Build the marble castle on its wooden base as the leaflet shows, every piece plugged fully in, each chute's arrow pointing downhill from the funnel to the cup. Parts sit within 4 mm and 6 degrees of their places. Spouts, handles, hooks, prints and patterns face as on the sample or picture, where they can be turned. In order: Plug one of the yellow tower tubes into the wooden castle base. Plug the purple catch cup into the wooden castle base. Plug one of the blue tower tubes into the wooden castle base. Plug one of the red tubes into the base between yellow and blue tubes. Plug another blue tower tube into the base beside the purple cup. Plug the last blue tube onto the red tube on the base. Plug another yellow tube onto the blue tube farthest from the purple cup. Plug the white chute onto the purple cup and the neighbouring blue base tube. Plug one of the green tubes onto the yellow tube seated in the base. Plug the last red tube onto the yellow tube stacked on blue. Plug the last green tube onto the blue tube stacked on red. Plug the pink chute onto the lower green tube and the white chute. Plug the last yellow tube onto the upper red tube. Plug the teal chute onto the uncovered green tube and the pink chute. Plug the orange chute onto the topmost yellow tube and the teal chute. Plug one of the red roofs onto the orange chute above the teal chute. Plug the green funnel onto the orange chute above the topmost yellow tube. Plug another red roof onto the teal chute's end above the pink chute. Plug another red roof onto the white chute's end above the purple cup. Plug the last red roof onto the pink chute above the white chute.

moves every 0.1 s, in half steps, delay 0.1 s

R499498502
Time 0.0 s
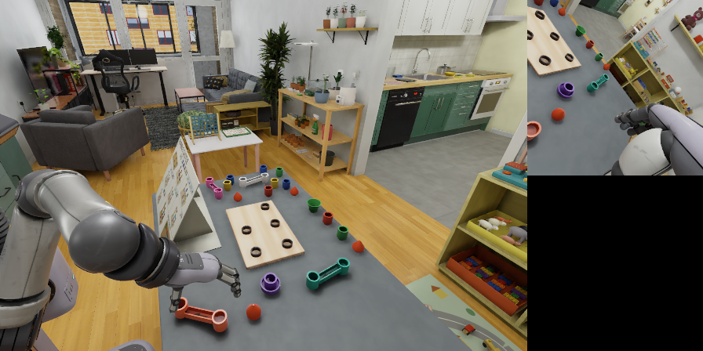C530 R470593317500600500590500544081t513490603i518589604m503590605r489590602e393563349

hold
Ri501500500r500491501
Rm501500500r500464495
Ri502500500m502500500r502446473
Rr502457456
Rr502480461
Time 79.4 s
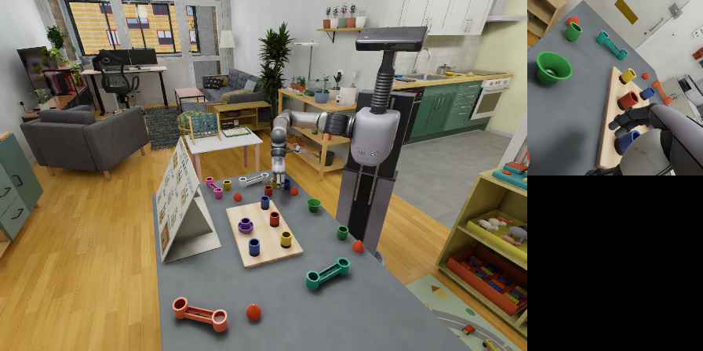C530 R515636480502600498496498400052t513507604i520572605m506571605r492534555e532595571

R541526611505466504500
R532528587505472504500
R521524551504482501500
hold
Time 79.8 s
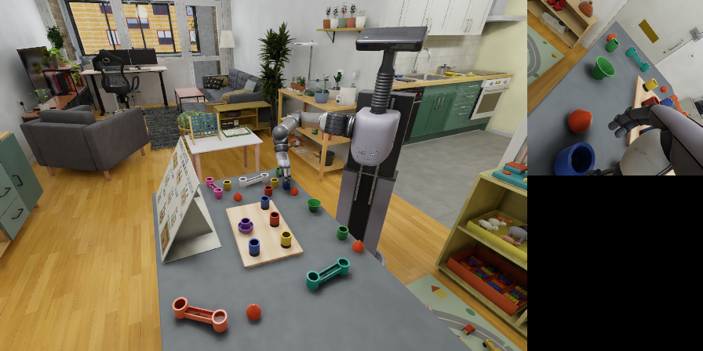C530 R520639496500600499513499401052t513507604i520572605m506571605r492534555e547598581

hold
hold
hold
hold
R503516497t500505500i500495500m500495500
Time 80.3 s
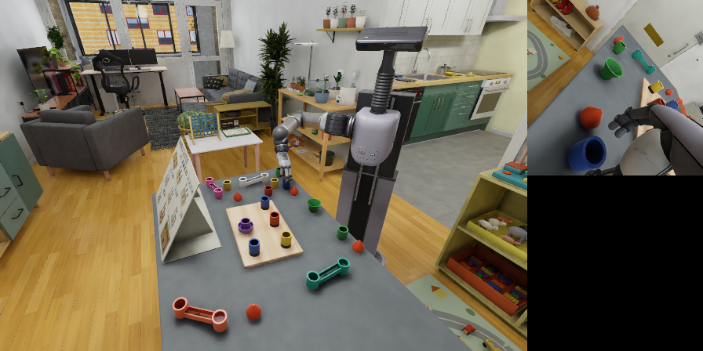C530 R521640497500600500514500401052t513507604i520572605m506571605r492534555e547598582

R504528499
R506542500t500505500i500495500m500495500
R504546499t500504500i500495500m500495500
R501542496t500504500i500495500m500495500
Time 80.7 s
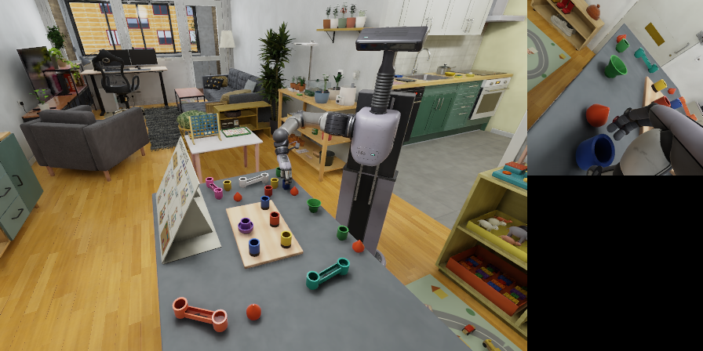C530 R521644498500600500514500401042t513512604i520566605m506566605r492534555e548598582

R501532496t500504500i500495500m500495500
R500520494t500504500i500495500m500495500
Rt500504500i500495500m500495500
R500506494t500504500i500495500m500495500
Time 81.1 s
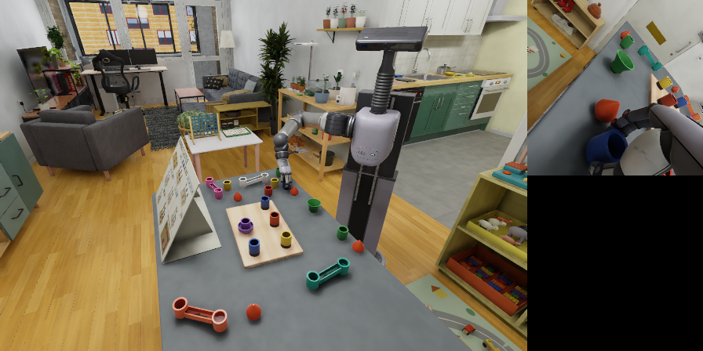C530 R522649498500600500514500401031t513516605i520560605m506560605r492534555e548598582

Rt500499500i499495500m499500500
Rt500509498i499497499m500496498r500500499
Rt501520495i499493498m500492497r500500498
R498492487m500492497r500500497
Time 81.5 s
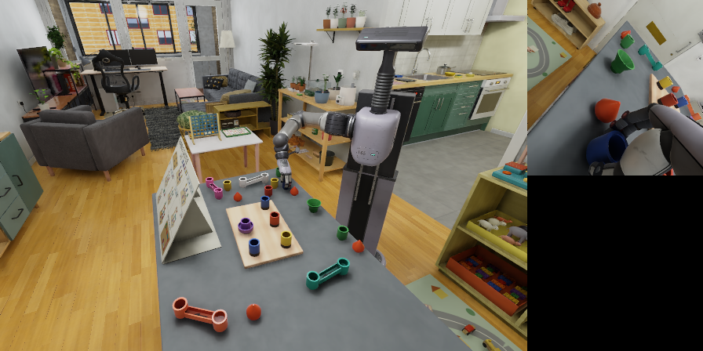C530 R522649498500600500514500401029t513516604i520557605m505558605r492534555e548598582

R494468473i499493498
R486450442t502519496i499492498m499490497r500500498
R474444407i498491498r500500498
R467450379t502520495r500500498
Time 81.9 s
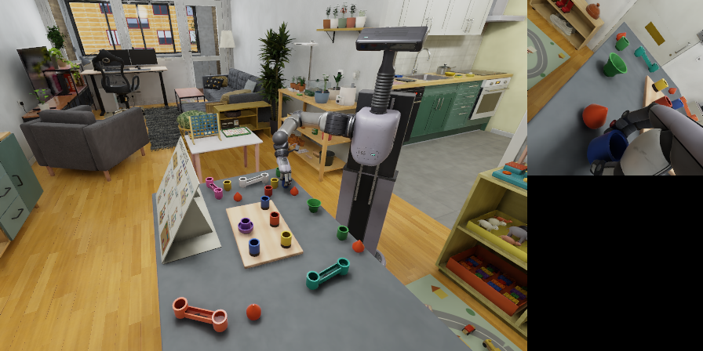C530 R520644493500600500514500401027t513518604i520557605m505558605r492534552e545598580

R462458363r500500498
R462462356t502520494i499490497m500489496r500500498
R462464354t502523493i499489497m500488496r500500498
R462466354t502525492i499488496m500487495r500501498
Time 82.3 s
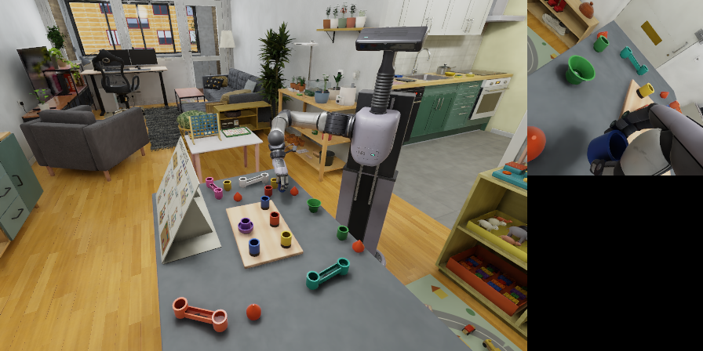C530 R515636472500600501514500401027t513518604i520557605m505558605r492534549e526592565

R462466356
R462468356
R462470356r500501499
R465478366
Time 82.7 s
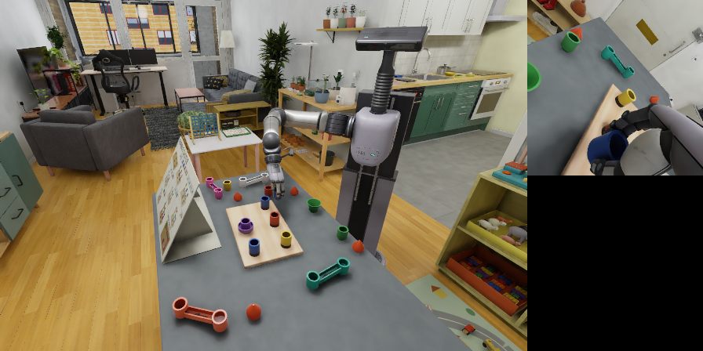C530 R508630446501600501514501401026t513519604i520557605m505558605r492535548e512583537

R468490382
R476502414
R487506449
hold
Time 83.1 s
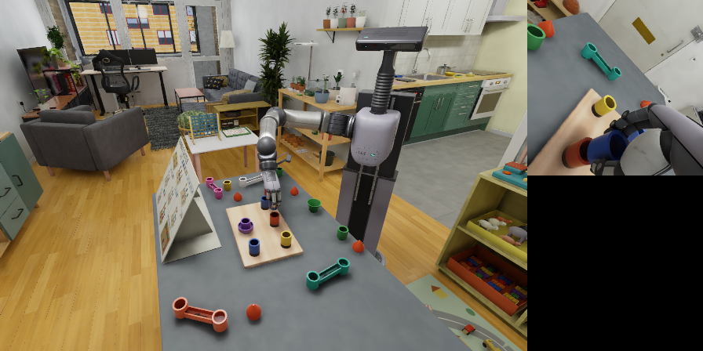C530 R504628431500600501514501401026t513519604i520557605m505558605r492535547e510579523

hold
R499502497499500502500
hold
hold
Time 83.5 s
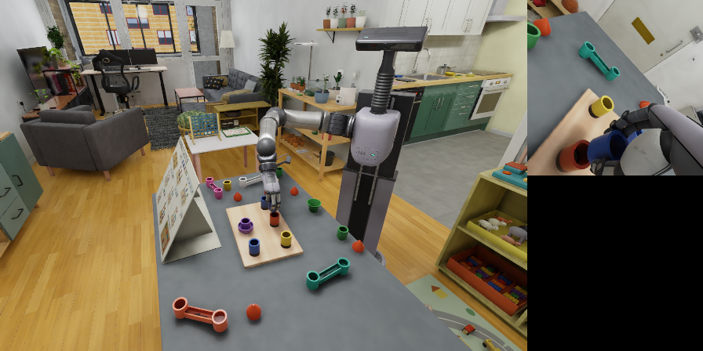C530 R504629430500600500514500401026t513519604i520557605m505558605r492535547e510579520

R503508497498500499500
R506514496496500499500
R508518496496500499500
R506520496
R503522497498500499500
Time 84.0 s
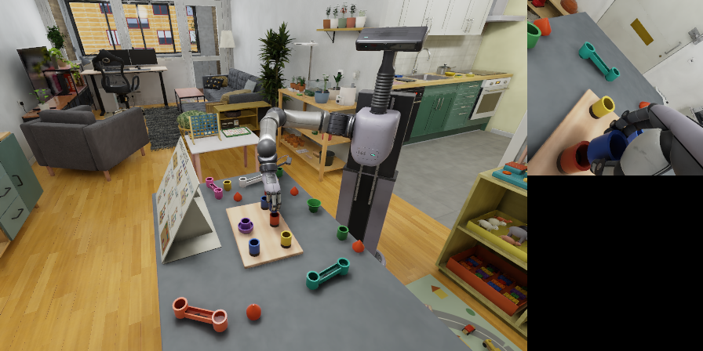C530 R505630430500600498514498401026t513519604i520557605m505558605r492535547e510579521

R501528496
R501530496
R499530496
R499528496
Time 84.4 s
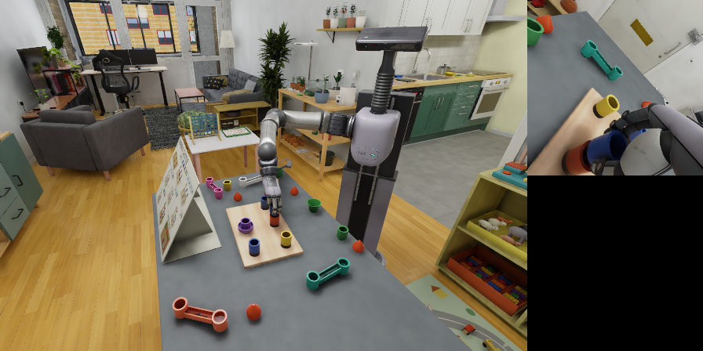C530 R505634430500600497514497401026t513519604i520557605m505558605r492535547e510581521

R499526497
R499530496
R499530496
R497526495
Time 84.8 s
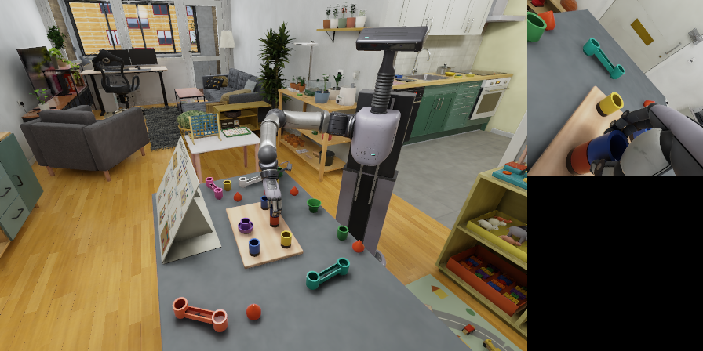C530 R505636430500600497514497401026t513518604i520556605m505558605r492535547e510581521

hold
hold
hold
R497516497t500513497i499495499m500494499
R497512497t499500500i500500501m500500501
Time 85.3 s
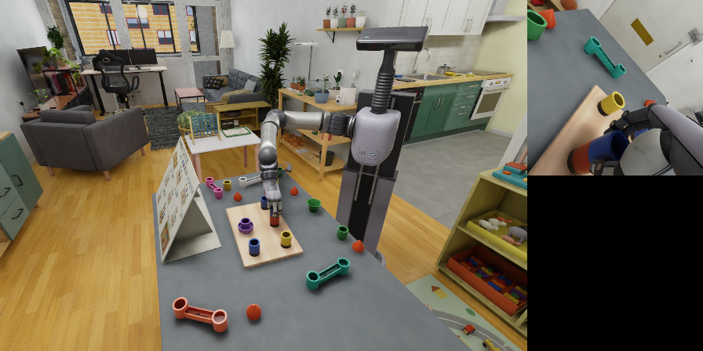C530 R506637430500600497514497401026t513517604i520556604m505557604r492535547e510581521

R497510497t500499500i500502500m500502500e502510539
R499506497t500498500i500503500m500503500e502510539
R499496497t500497500i500504500m500504500e502508539
R501488498t499493500i500508500m500508500r500499502e502504539
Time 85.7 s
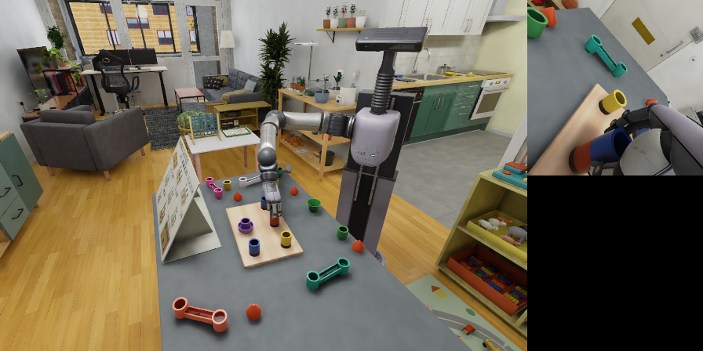C530 R505638430500600497514497401032t514515604i521559605m505560605r492535547e510582521

R501466496t499491500i500511500m500510500r500499504
R501444503t499494500i500510500m500509500r500499505
R502428530t500497500r500499505
R504430565i499502500m501502500r500500504
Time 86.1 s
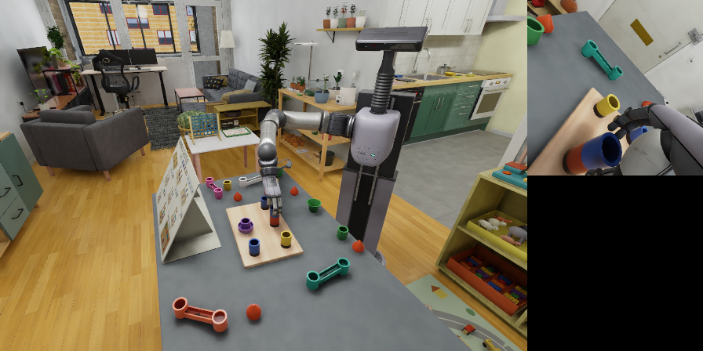C530 R505632430500600497514497401050t512507604i521570605m505570605r492534551e510581522

R505456599502500501500r500500503
R506486620
R507514629
R507528631
